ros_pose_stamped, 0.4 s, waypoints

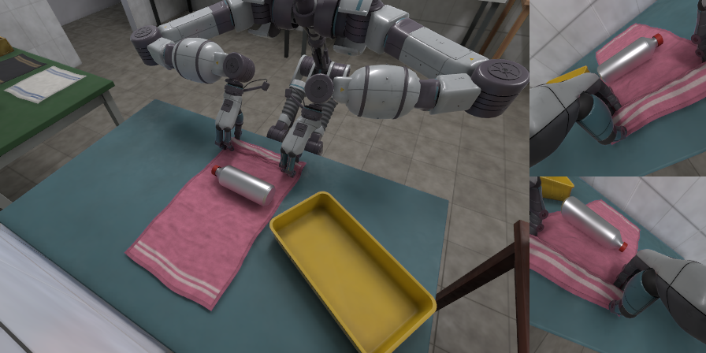R 611 -47 21, 0 0 -100, 100 0 0, 28, tips 21 32 154, 30 82 155, 6 79 154. L 613 190 20, 0 0 -100, -100 -1 0, 36, tips 21 -27 153, 30 -84 154, 6 -82 154. Base. Camera 1173 422 676, -55 -34 -76, -49 87 -3
right_pose: {position: {x: 0.6112, y: -0.0475, z: 0.0211}, orientation: {x: 0.707, y: 0.707, z: -0.001, w: 0.000}}
right_gripper: {position: 0.0279}
right_thumb: {thumb_x: 0.0214, thumb_y: 0.0320, thumb_z: 0.1537}
right_index: {index_x: 0.0296, index_y: 0.0815, index_z: 0.1552}
right_middle: {middle_x: 0.0060, middle_y: 0.0791, middle_z: 0.1544}
left_pose: {position: {x: 0.6128, y: 0.1899, z: 0.0203}, orientation: {x: 0.711, y: -0.703, z: 0.001, w: 0.001}}
left_gripper: {position: 0.0356}
left_thumb: {thumb_x: 0.0209, thumb_y: -0.0272, thumb_z: 0.1528}
left_index: {index_x: 0.0297, index_y: -0.0844, index_z: 0.1542}
left_middle: {middle_x: 0.0062, middle_y: -0.0820, middle_z: 0.1541}
base: {forward: 0.0000, left: 0.0000, turn_left: 0.000}

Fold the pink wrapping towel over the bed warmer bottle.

right_pose: {position: {x: 0.6171, y: -0.0480, z: 0.0167}, orientation: {x: 0.707, y: 0.707, z: -0.004, w: 0.000}}
right_gripper: {position: 0.0121}
right_thumb: {thumb_x: 0.0213, thumb_y: 0.0396, thumb_z: 0.1536}
right_index: {index_x: 0.0296, index_y: 0.0725, index_z: 0.1551}
right_middle: {middle_x: 0.0060, middle_y: 0.0710, middle_z: 0.1544}
left_pose: {position: {x: 0.6195, y: 0.1908, z: 0.0163}, orientation: {x: 0.711, y: -0.703, z: -0.001, w: 0.001}}
left_gripper: {position: 0.0251}
left_thumb: {thumb_x: 0.0209, thumb_y: -0.0330, thumb_z: 0.1529}
left_index: {index_x: 0.0297, index_y: -0.0790, index_z: 0.1541}
left_middle: {middle_x: 0.0063, middle_y: -0.0755, middle_z: 0.1541}
base: {forward: 0.0000, left: -0.0001, turn_left: 0.000}
